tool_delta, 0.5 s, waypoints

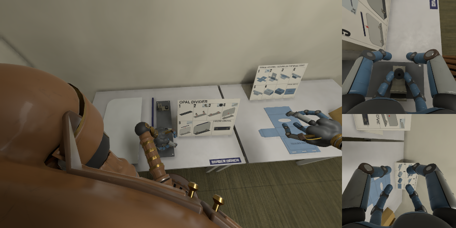R 631 570 326, -6 57 82, 68 -58 46, 65, tips 0 -42 179, 42 0 178, 0 42 179, -42 0 179. L -1 861 319, 56 83 6, 66 -40 -64, 59, tips 0 41 179, 41 0 179, -6 -38 176, -41 -10 176. Base. Head 26 57. Camera 922, 0 84 54, 100 0 0

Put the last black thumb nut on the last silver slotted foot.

R501500500500500500501t500500500i500500500m500500500r500500500 L498496499501500500502t500500500i500500500m496498502r503496501 B500500501
